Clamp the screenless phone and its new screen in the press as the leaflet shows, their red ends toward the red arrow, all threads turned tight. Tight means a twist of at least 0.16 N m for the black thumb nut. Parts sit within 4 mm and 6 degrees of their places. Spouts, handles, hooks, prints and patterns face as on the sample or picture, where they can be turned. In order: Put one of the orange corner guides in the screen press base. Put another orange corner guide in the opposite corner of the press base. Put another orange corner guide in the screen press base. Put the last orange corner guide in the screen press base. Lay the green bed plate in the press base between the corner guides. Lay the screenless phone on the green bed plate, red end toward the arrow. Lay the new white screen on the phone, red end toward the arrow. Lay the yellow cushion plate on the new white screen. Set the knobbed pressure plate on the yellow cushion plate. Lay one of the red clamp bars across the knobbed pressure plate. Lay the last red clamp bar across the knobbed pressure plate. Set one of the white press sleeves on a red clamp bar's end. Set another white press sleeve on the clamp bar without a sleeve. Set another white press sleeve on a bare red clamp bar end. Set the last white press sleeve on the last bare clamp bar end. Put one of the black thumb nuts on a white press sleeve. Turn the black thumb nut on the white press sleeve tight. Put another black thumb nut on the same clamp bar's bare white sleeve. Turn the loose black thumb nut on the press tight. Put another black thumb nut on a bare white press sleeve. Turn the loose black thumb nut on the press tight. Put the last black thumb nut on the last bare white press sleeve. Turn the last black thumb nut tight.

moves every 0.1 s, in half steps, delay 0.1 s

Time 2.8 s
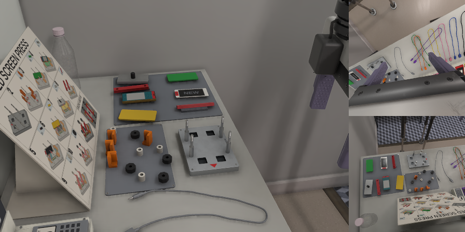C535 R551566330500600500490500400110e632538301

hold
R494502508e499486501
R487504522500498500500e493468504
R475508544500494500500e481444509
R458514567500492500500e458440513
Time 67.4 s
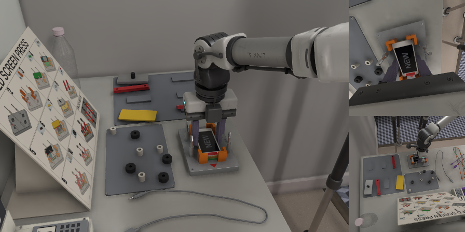C535 R521626399500600500599500514047e576537333

hold
R500502500
hold
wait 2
R500500500
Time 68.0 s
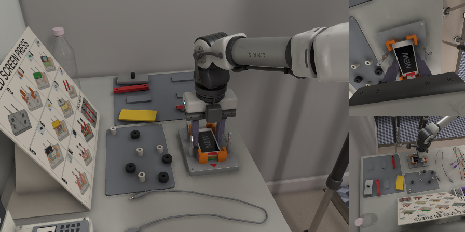C535 R521626399500600500599500515046e576537333

hold
hold
hold
R500500500500500500511
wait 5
R500498500
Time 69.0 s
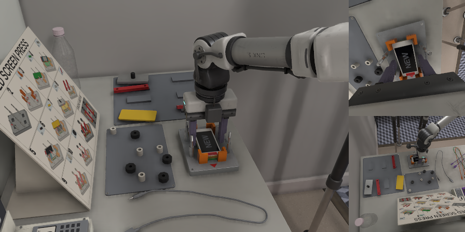C535 R521626399500600500599500515057e576537333

R500488500
R500470500
R499438501
R491414508500492500500
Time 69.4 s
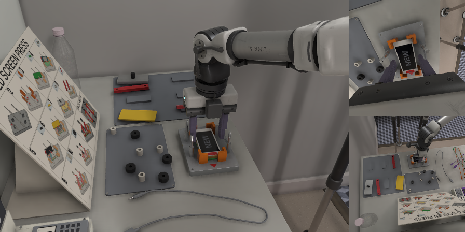C535 R521619399500600500599500515057e577533333

R464424529500468500500
R437452550499444499500
R418486564499432499500
R414510568500426500500
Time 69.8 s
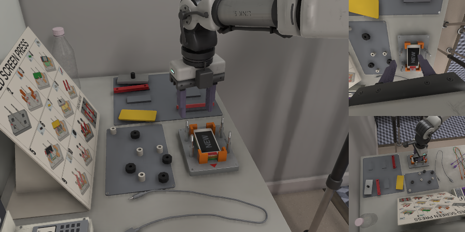C535 R510608408501600500588500547057e566528340

R414526568501424501500
R415532567500426503500
R417534566499428501500
R420534563499430501500
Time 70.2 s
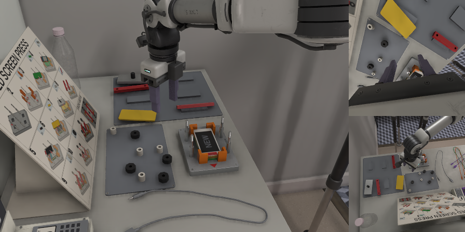C535 R492614422501600500551500586057e548533354

R426538558501436501500
R435538550500444503500
R454536535499460501500
R473532521499478501500
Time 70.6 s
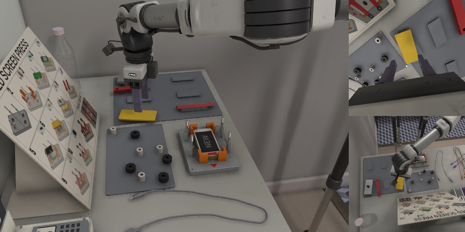C535 R478621433501600500513500599057e537538368

R488522508501490501500
R496512501
hold
R500502500
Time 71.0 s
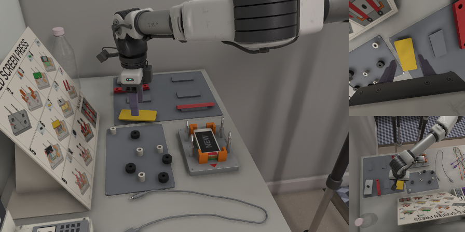C535 R477624434500600500508500600057e536541369

hold
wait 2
R501514499
R501528499
R500532500
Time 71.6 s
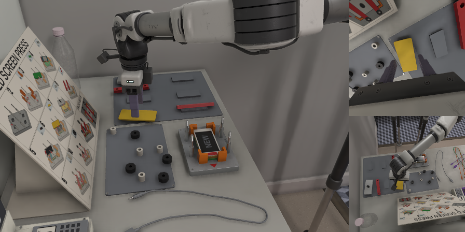C535 R477627434500600500508500600057e536542369

R499524501
R500512500
hold
hold
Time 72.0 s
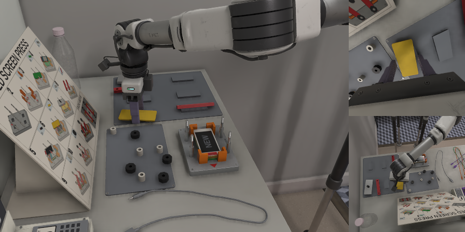C535 R477630434500600500508500600057e535544370

R500500500500500500486
hold
hold
hold
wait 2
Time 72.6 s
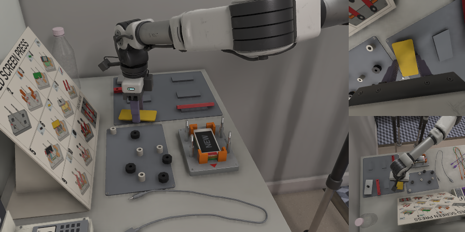C535 R477630434500600500508500600046e535544370

hold
R500500500500500500495
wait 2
R503484497500504500500
R509466492500508500500
R528448478500524500500
R549438462500544500500e537464446
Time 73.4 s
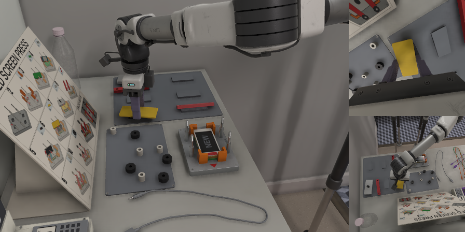C535 R480624432500600500517500599046e538540366

R567440446500558500500
R577450440499564499500
R580458437499568499500
R582462436500572497500
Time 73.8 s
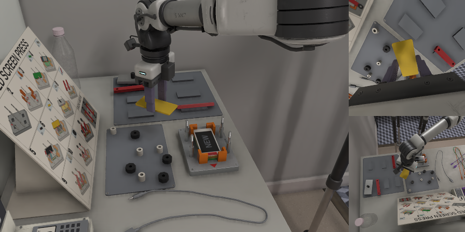C535 R495613420499600500558501581046e551532351

R583468434500572497500
R581474434500570497500
R579486435501568499500
R575500439500564500500
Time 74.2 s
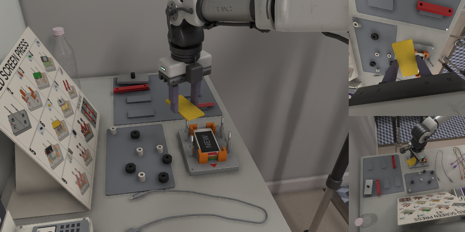C535 R512607406500600500591500542046e569527338

R560526453499552499500
R542548469499536499500
R519554486501518499500
R506544495500506500500
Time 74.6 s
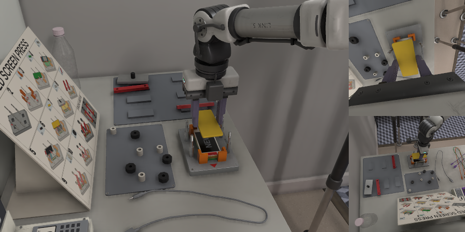C535 R521615399500600500599500515046e579530333

R500526500
R499512501
R500506500
hold
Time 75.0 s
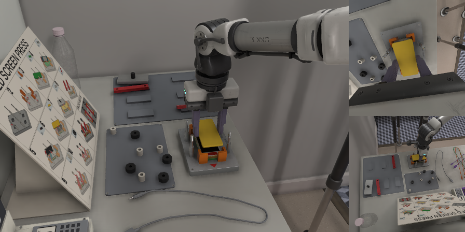C535 R521619399500600500599500514046e577532333

hold
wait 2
R500508500
R500518500
R500524500
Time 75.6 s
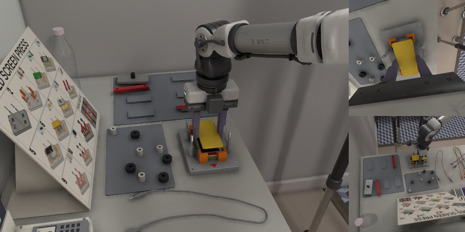C535 R522621399500600500599500514046e577533333

R500524500
R499518499
R497512500
R500506500
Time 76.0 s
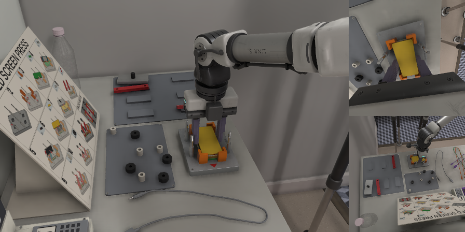C535 R521625399500600500599500515046e576536333

hold
R500502500
hold
R500502500500500500511
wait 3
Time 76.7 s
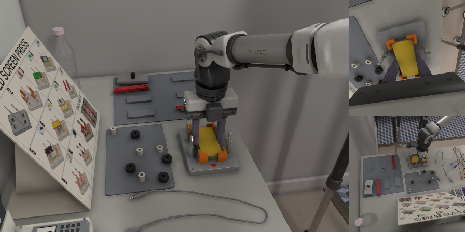C535 R521625399500600500599500514055e576536333

hold
hold
R500498500
R500484500
R499466501e507488499
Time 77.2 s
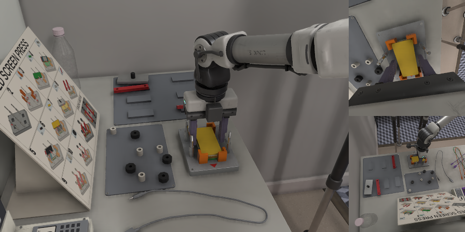C535 R521624399500600500599500515057e576535333

R497438505500498500500
R492418512500494500504
R476424540500480500500
R460448570500468500500
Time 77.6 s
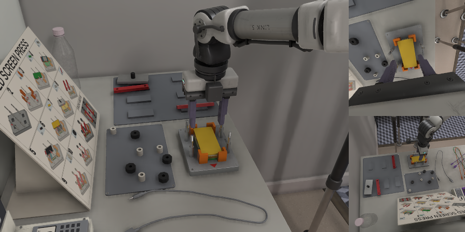C535 R519610403499600500598501521057e575528335

R449476588500460500500
R445496592500456500500
R443506593500456500500
R445512594500456500500
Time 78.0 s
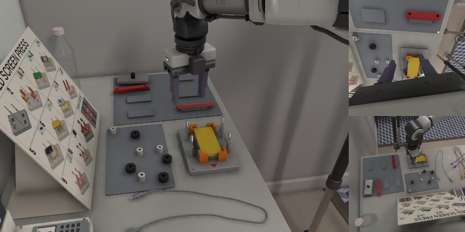C535 R508607422500600500587500550061e556528348

R446516593500456500500
R445516592501458501500
R445516592501458501500
R445516592501456501500
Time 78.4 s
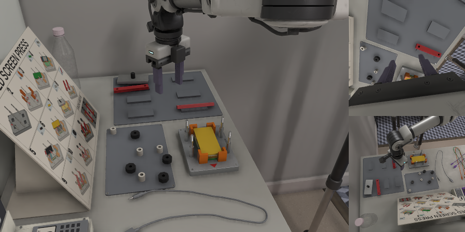C535 R494611444501600500564500577061e540531365

R446516593501456501500
R445516592500456503500
R445516592499458501500
R445516592500458500500
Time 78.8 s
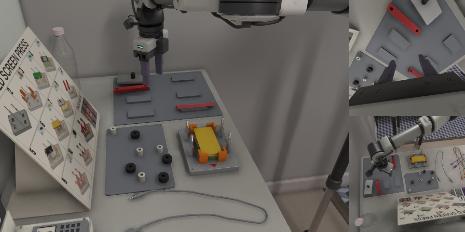C535 R484614461500600500540500592061e529535385

R447518587501458501500
R450520585501460501500
R453520579500464503500
R458522570500468503500
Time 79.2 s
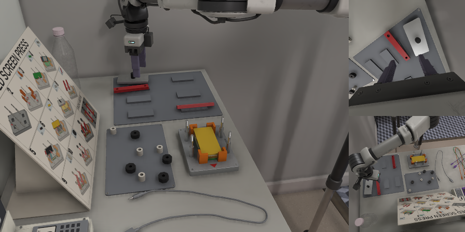C535 R473618479501600500511500599061e524541406

R467524550501476501500
R480524529501484501500
R488518511
R496510501
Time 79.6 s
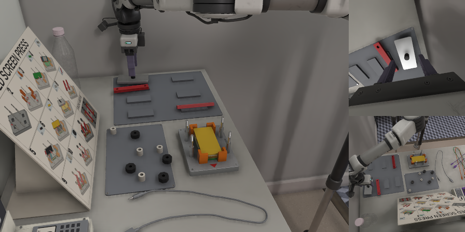C535 R469623487500600500498500600061e523545417

R500506500
hold
hold
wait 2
R499508499
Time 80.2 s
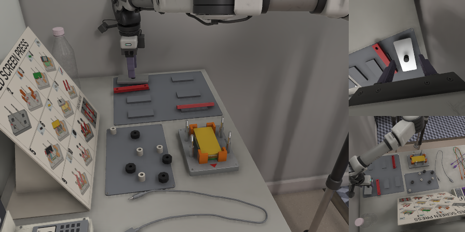C535 R469623487500600500498500600061e523545416

R500518497
R501526499
R500528500
R500524500
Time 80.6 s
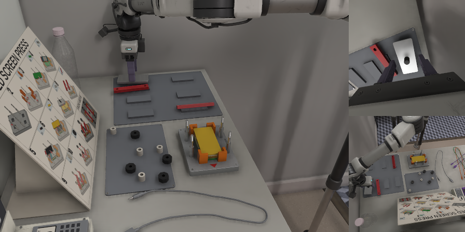C535 R469628486500600500498500600061e523548417

R500518500
hold
hold
R500500500500500500480
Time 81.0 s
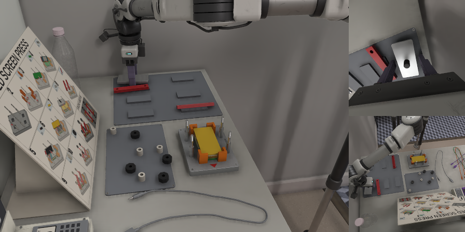C535 R469630486500600500498500600061e523549417

hold
hold
hold
hold
hold
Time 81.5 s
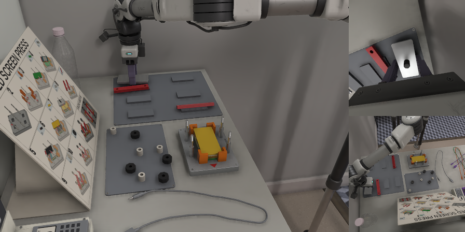C535 R469630486500600500498500600047e523549417

hold
R500500500500500500492
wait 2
R502484496500502500500
R508468488500506500500
R520452466500516500500
R535446443500526500500
